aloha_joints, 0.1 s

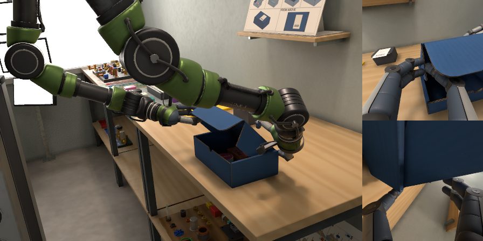R joints 0 22 47 33 -51 -112, 622 -51 906, 17 91 -39, -34 42 84, 80, tips 0 -49 145, 12 48 146, -12 48 147. L joints 4 -20 84 93 -47 -24, 488 147 945, 98 -8 -18, -12 -97 -20, 0, tips 0 12 144, 12 -5 145, -12 -2 142. Torso joints 806. Base. Camera 130 -853 1301, 26 91 -33, 95 -30 -9
[0.065, -0.354, 1.469, 1.629, -0.822, -0.418, 0.00, 0.000, 0.012, 0.144, 0.012, -0.005, 0.145, -0.012, -0.002, 0.142, 0.006, 0.378, 0.819, 0.576, -0.893, -1.949, 0.63, 0.000, -0.049, 0.145, 0.012, 0.048, 0.146, -0.012, 0.048, 0.147, 0.806, 0.000, 0.000, 0.000]

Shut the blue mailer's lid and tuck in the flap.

[0.064, -0.352, 1.466, 1.625, -0.821, -0.422, 0.00, 0.000, -0.001, 0.139, 0.012, 0.020, 0.129, -0.012, -0.001, 0.141, -0.040, 0.382, 0.777, 0.591, -0.809, -1.962, 0.63, 0.000, -0.049, 0.145, 0.012, 0.049, 0.146, -0.012, 0.048, 0.146, 0.806, 0.000, 0.000, 0.000]
